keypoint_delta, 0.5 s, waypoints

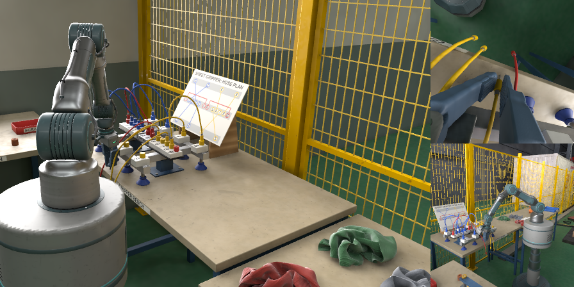R -415 717 1675, 2 99 13, -67 -8 74, 12. Base. Camera 1599, 1 34 94, 100 -4 0

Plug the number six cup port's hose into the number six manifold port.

R493446495496498509512500491 B499500500
